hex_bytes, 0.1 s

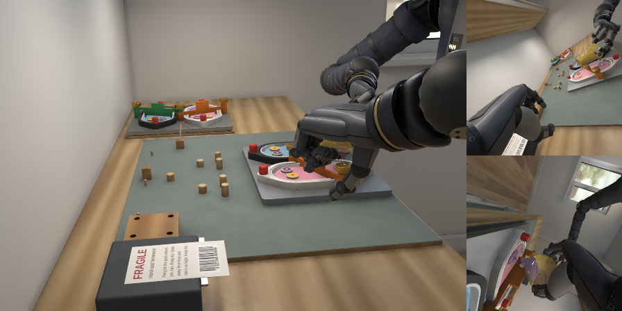R 205 250 824, -77 38 -52, 56 -1 -83, 53, tips 15 12 125, 24 80 125, 6 79 125, -10 43 56, -22 42 51. L 107 213 515, -23 91 34, 50 41 -76, 22, tips 15 -21 124, 15 -72 125, 6 -43 74, -10 -40 66, -22 -39 59. Base. Camera 360, -1 33 94, 100 3 0

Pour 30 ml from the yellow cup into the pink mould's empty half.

80B7FE7FE7FF7CF801993800800800800800800800800800800800800800800800800800800800800800C59800800800800800800800800800800800800800800800800800800
